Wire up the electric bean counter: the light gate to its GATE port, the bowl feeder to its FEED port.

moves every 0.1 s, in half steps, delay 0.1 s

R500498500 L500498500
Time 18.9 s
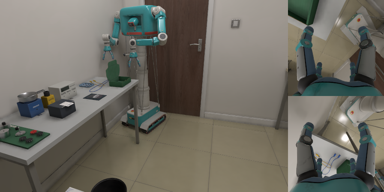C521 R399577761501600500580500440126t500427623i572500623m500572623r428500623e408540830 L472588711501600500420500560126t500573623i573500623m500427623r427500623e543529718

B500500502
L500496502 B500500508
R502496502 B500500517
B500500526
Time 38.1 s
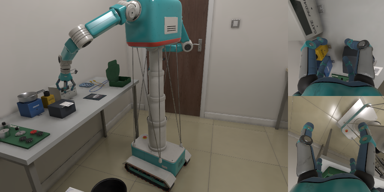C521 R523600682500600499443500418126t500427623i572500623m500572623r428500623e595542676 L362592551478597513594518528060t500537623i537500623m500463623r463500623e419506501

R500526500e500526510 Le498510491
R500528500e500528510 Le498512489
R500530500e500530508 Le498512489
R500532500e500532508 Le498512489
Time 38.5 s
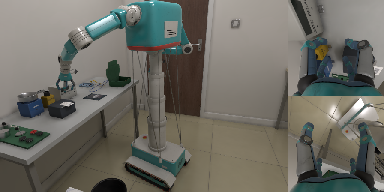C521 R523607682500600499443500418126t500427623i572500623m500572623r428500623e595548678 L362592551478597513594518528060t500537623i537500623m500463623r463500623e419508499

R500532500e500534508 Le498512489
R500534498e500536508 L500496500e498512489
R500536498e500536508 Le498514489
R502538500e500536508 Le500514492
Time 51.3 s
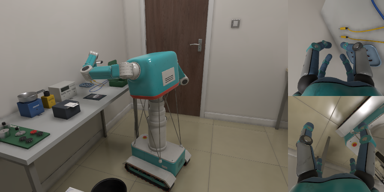C521 R523692682500600499443500418126t500427623i572500623m500572623r428500623e593627697 L370593684465574557588548492035t500524623i524500623m500476623r476500623e394574583

L504514546
L503510533
L504506521
L502500509
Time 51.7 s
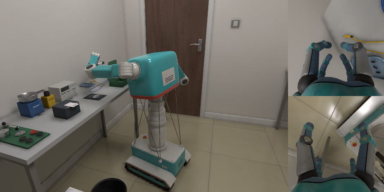C521 R523692682500600499443500418126t500427623i572500623m500572623r428500623e593627697 L371596694465574557588548492035t500524623i524500623m500476623r476500623e400574594

L502496502
hold
hold
hold
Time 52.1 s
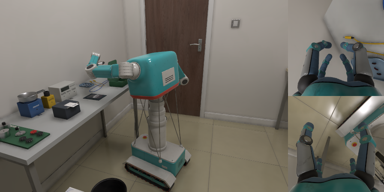C521 R523692682500600499443500418126t500427623i572500623m500572623r428500623e593627697 L371596694465574557588548492035t500524623i524500623m500476623r476500623e400573594

hold
Le495484495
Le492466492
L502496500e492454490
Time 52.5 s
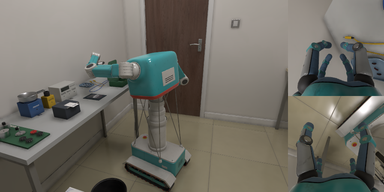C521 R523692682500600499443500418126t500427623i572500623m500572623r428500623e593627697 L371596694465574557588548492035t500524623i524500623m500476623r476500623e400572594

Le494452490
Le497456495
Le499458496
Le501458496
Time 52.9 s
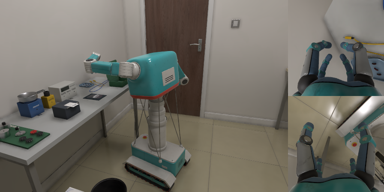C521 R523692682500600499443500418126t500427623i572500623m500572623r428500623e593626697 L371596694465574557588548492035t500524623i524500623m500476623r476500623e398562592

Le504456501
L502494500500502500500e506458499
L500496498e504472499
Le502488500
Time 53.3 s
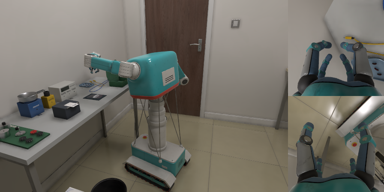C521 R523692682500600499443500418126t500427623i572500623m500572623r428500623e593626697 L371596694465574557588548492035t500524623i524500623m500476623r476500623e399553592

hold
hold
L498512508500498500500
L492528517
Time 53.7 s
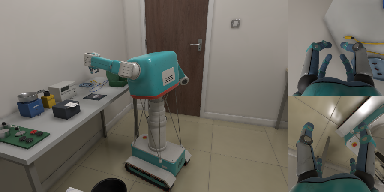C521 R523692682500600499443500418126t500427623i572500623m500572623r428500623e592626697 L371596694465574557588548492035t500524623i524500623m500476623r476500623e399551592

L489544524500498500500
L489552524500496500500
L495558515500496500500
L498556508
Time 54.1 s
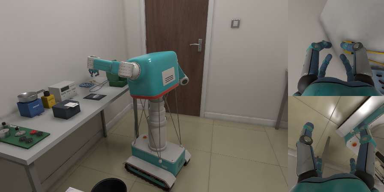C521 R523692682500600499443500418126t500427623i572500623m500572623r428500623e592626697 L368609699464574556588547494035t500524623i524500623m500476623r476500623e403560599

L500548502
L500538500
L500528498
L502518498
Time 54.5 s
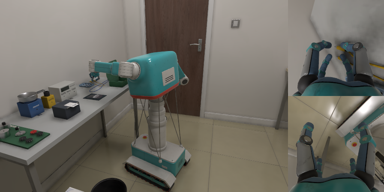C521 R523692682500600499443500418126t500427623i572500623m500572623r428500623e592626697 L368618700464574556588547494035t500524623i524500623m500476623r476500623e403565600

L502508500
hold
Lr499500501
Lt500503501
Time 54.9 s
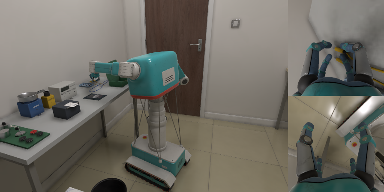C521 R523692682500600499443500418126t500427623i572500623m500572623r428500623e592626697 L368619700464574556588547494033t500522622i524500623m500476623r477500622e404566601

hold
Lt500497501i495500500m500504501r503500501
L500502498r504500500
Lt500496500m500504500r504500500
L500502498t500496500i495500500m500506499r504500500
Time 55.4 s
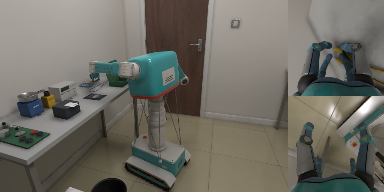C521 R523692682500600499443500418126t500427623i572500623m500572623r428500623e592626697 L368619700464574556588547494029t500519623i521500623m500478624r479500623e404566601

L500504498t500496500i495500500m500506499r504500500
Li495500500m500505500r504500501
L500502500t500497501i495500500m500504500r499500501
L500502500t500496500i495500500m500504500e502496502
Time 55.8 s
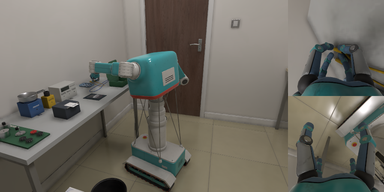C521 R523692682500600499443500418126t500427623i572500623m500572623r428500623e592626697 L368620700464574556588547495017t500515623i516500623m500484623r485500623e404567600

Lt500496500i495500500m500505500r497500500
Lt500495500i495500500m500505500
Lt500495500i495500500m500505500
Lt500494500i494500500m500505500
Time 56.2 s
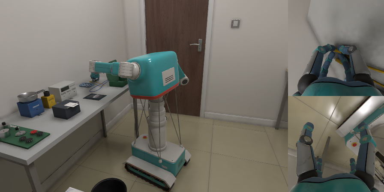C521 R523692682500600499443500418126t500427623i572500623m500572623r428500623e593627697 L368620700464574556588547495011t500512624i511500623m500488623r484500622e404566601

Lt500493499i494500500m500505500
Lt500492499i494500500m500505500
Lt500494498i496500499m500503499
Lt500490494i489500493m500510494r507500497
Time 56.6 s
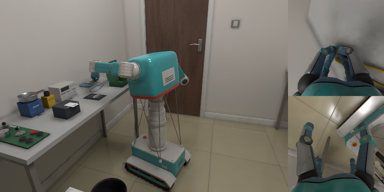C521 R523692682500600499443500418126t500427623i572500623m500572623r428500623e593627697 L368620700464574556588547495005t500510625i507500625m500491624r483500622e404566601

Lt500491494
hold
Li491500495
L500502498
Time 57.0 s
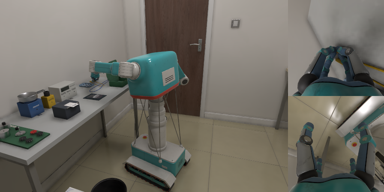C521 R523692682500600499443500418126t500427623i572500623m500572623r428500623e593627697 L368620700463574556588548495002t500508624i505500623m500492623r483500622e404566601

L500500498
L500498498
hold
hold
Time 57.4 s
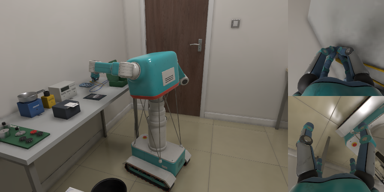C521 R523692682500600499443500418126t500427623i572500623m500572623r428500623e593627697 L368620700463574556588547495002t500508624i505500623m500493623r483500622e404566601

hold
hold
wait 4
L500496500t500494496i493500495m500507496
L500496500500498500500t500501498i501500498m500499498r502500499
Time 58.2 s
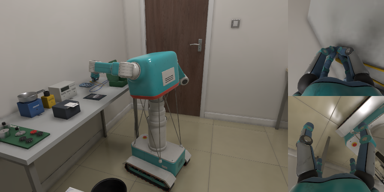C521 R523692682500600499443500418126t500427623i572500623m500572623r428500623e593627697 L368620700464574556588547494002t500508624i505500623m500493623r483500622e404566601

L500494500500492500500t500510499i512500499m500490500r497500500
L500494500500486500500t500513500i516500501m500486501r495500501
L500494500500482500500t500513500i514500501m500488501
L500496500500480500500t500507500
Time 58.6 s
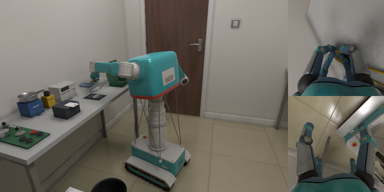C521 R523692682500600499443500418126t500427623i572500623m500572623r428500623e593627697 L368619700460574553588547501021t500518623i516500623m500484623r480500623e405565602

L500496498500482500500
L500496498500484500500t500502501
L500496500500490502500t500502501
hold
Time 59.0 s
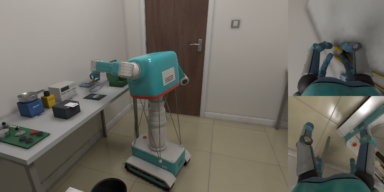C521 R523692682500600499443500418126t500427623i572500623m500572623r428500623e593627697 L367619699454574548587547512030t500522623i521500623m500479623r478500623e406565604

hold
L500498498
hold
Lt500497500i496500500m500504500r504500500
L502500498500502500500t500495500i495500500m500505500r505500500
L504502499500504500500t500495500i495500500r505500500
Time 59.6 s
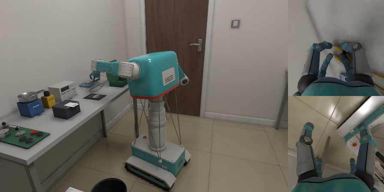C521 R523692682500600499443500418126t500427623i572500623m500572623r428500623e593627697 L367619699452574547587548513028t500521623i520500623m500480623r480500623e407565605

L506502499500506500500t500495500i495500500m500505500r506500500
L504502501t500495500i495500500m500505500r506500500
L502502500500502500500t500496500i495500500m500505500r506500500
L502502500t500501500i494500500m500505500r500500499
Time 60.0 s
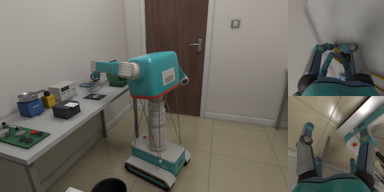C521 R523692682500600499443500418126t500427623i572500623m500572623r428500623e593627697 L368620699454574549587548510017t500515623i515500623m500485623r485500624e406565604

Li494500500m500505500
Li494500500m500505500r499500499
Li494500500m500506500
Li494500499m500506499
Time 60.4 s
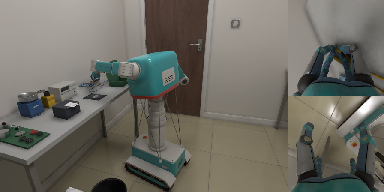C521 R523692682500600499443500418126t500427623i572500623m500572623r428500623e593627697 L368620699454574549587548510011t500515622i509500624m500491624r485500623e406565604

Li495500499m500506499
Lt500486493i478500484m500522485r521500488
Lt500473480i463500461m500537462r537500468
Lt500466469i458500440m500542441r543500450
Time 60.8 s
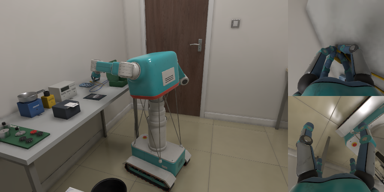C521 R523692682500600499443500418126t500427623i572500623m500572623r428500623e593627697 L368620699454574549587548510007t500514622i506500624m500494624r486500622e406565604

Li459500443m500541443
Lt500470472i460500445m500540444r542500451
Lt500471472m500540445
hold
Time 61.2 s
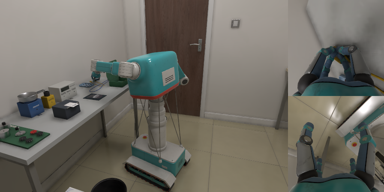C521 R523692682500600499443500418126t500427623i572500623m500572623r428500623e593627697 L368620699454574549587548510001t500510620i503500621m500495622r488500622e406565604

L500498498
L500490498
L501476496
L502458490500502500500t500474478i463500456m500538455r539500460
L503448478t500479483i467500465m500534464r535500469e482458471
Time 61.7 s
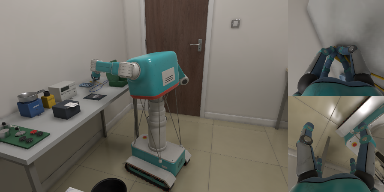C521 R523692682500600499443500418126t500427623i572500623m500572623r428500623e593627697 L368618699454574549587548510001t500510620i503500621m500495622r487500622e406564603

L501446457500506500500t500479484i467500466m500534465r535500470
L501450439500508500500
L500464424500510500500
L501476418500512500500
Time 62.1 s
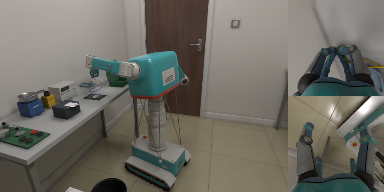C521 R523692682500600499443500418126t500427623i572500623m500572623r428500623e593627697 L368608690456574551588548506002t500510620i503500621m500495622r487500622e399555593

L504484417500512498500
L504490415500512498500e475482409
L506494415500510500500e484482415
L510496414500508500500
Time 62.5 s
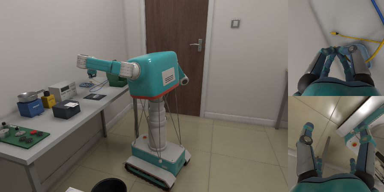C521 R523692682500600499443500418126t500427623i572500623m500572623r428500623e593627697 L369604672461574555588547498002t500510620i503500621m500495622r487500622e392550573

L512500415500506500500
L512500417
L512502417
L514504415
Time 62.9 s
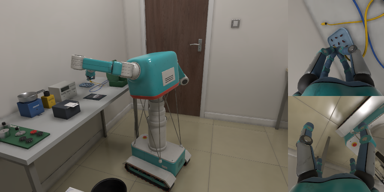C521 R523692682500600499443500418126t500427623i572500623m500572623r428500623e593627697 L371604654463574557588548495002t500510620i503500621m500495622r487500622e390548553

L514504415e513492421
L514504417e519486424
L512504417
L512504415
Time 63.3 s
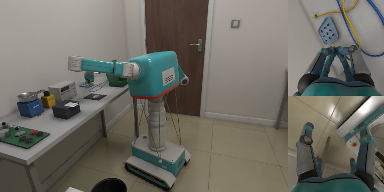C521 R523692682500600499443500418126t500427623i572500623m500572623r428500623e593627697 L375606633463574557588548495002t500510620i503500621m500495622r487500622e394546531

L510502414
L510500416
L508502416
L504502415
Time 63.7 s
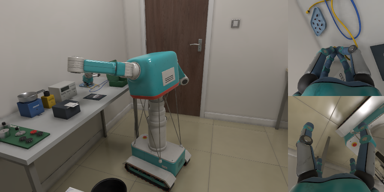C521 R523692682500600499443500418126t500427623i572500623m500572623r428500623e593627697 L376607617463574557588548495002t500510620i503500621m500495622r487500622e400545518

L499498418
L497498421
L493498431
L490498441498502500500
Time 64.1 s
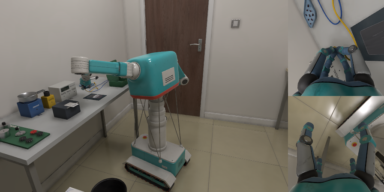C521 R523692682500600499443500418126t500427623i572500623m500572623r428500623e592627697 L377607599463574557588547495002t500510620i503500621m500495622r487500622e412543502

L492498451
L494498464
L496498481
L497498493
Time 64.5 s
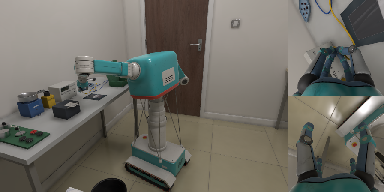C521 R523692682500600499443500418126t500427623i572500623m500572623r428500623e593627697 L375607588464574557588547494002t500510620i503500621m500495622r487500622e420542495

hold
hold
L495496487500494502500
L485494474502490502500
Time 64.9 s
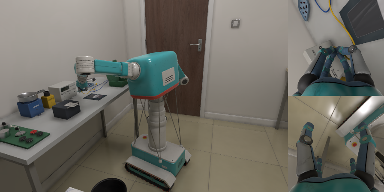C521 R523692682500600499443500418126t500427623i572500623m500572623r428500623e593627697 L375607587464574556588547494002t500510620i503500621m500495622r487500622e420542495

L478494460502484502500
L472494451502478502500
L469492444503474503500
L468492442503470503500
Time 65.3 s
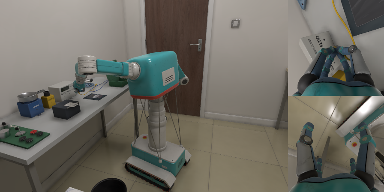C521 R523692682500600499443500418126t500427623i572500623m500572623r428500623e593627697 L369606577455573551587549507002t500510620i503500621m500495622r487500622e427541491

L466494441502466502500
L465494443501466504500e519504488
L464496441503468505500e517508489
L462498439503468505500
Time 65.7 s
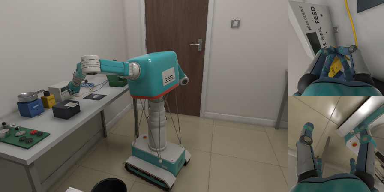C521 R523692682500600499443500418126t500427623i572500623m500572623r428500623e593627697 L361605565442571540581551529002t500510620i503500621m500495622r487500622e431541488

L460500438502470502500
L460502438502476502500
L463506443
L470508449
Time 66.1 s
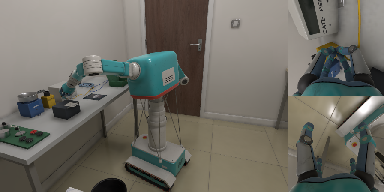C521 R523692682500600499443500418126t500427623i572500623m500572623r428500623e593627697 L352606551433569529573552545002t500510620i503500621m500495622r487500622e433541487

L476510460500500500500
L480512471
L484514480
L488512489
